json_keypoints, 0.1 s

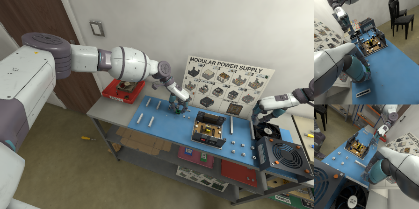R 645 -369 968, 0 1 -100, 8 100 1, 0, tips 22 45 153, 24 75 155, 9 56 79. L 656 24 908, -13 -5 -99, 7 100 -6, 11, tips 21 -36 153, 23 -80 155, 9 -55 84. Base. Head 14 48. Camera 139 19 1518, 64 16 -75, 25 -97 0
{"right": {"points": [644.9, -370.4, 1088.3, 643.8, -379.5, 968.2, 645.4, -359.5, 968.4], "thumb": [22.0, 44.8, 153.3], "index": [23.8, 74.6, 154.9], "middle": [9.0, 55.8, 78.9]}, "left": {"points": [671.5, 29.5, 1027.3, 656.7, 39.2, 907.6, 654.6, 7.9, 909.4], "thumb": [21.2, -35.5, 153.2], "index": [23.1, -80.0, 155.1], "middle": [9.0, -54.8, 83.8]}, "base": [0.0, 0.0, 0.000], "head": [0.250, 0.843]}

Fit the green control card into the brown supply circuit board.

{"right": {"points": [644.8, -370.3, 1088.2, 643.7, -379.4, 968.1, 645.3, -359.5, 968.3], "thumb": [23.0, 52.6, 151.2], "index": [24.8, 67.6, 152.9], "middle": [9.0, 55.8, 79.1]}, "left": {"points": [656.2, 27.2, 1033.7, 649.0, 28.5, 913.5, 648.0, 8.6, 915.0], "thumb": [21.5, -39.7, 152.3], "index": [23.5, -75.8, 154.1], "middle": [8.9, -54.5, 84.0]}, "base": [0.0, -0.1, 0.000]}
